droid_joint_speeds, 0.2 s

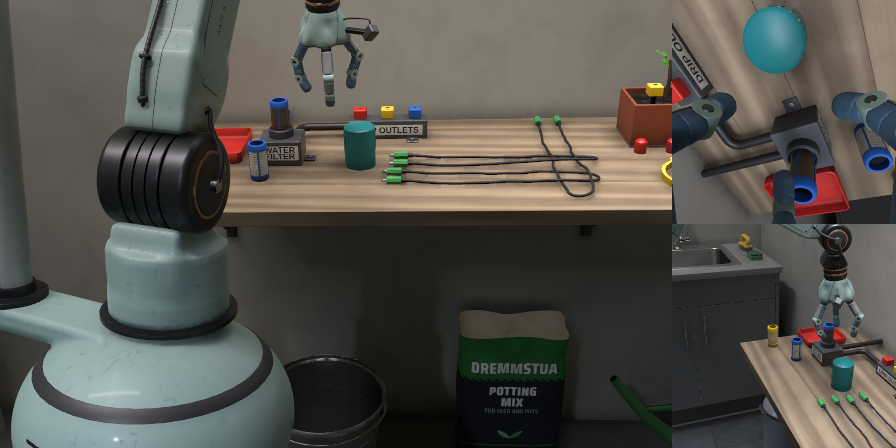R joints -6 19 88 0 56 -141, 531 65 149, 12 3 -99, -84 54 -8, 75, tips 0 -46 147, 40 22 146, -40 23 147. Torso joints 192. Camera -715 -557 582, 80 40 -45, 43 -90 -4

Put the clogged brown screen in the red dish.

[-0.38, -0.35, 0.62, -0.07, -0.74, 0.59, 0.47, 0.000, 0.000, 0.000, 0.000, 0.000, 0.000, 0.000, 0.000, 0.000, 0.000]
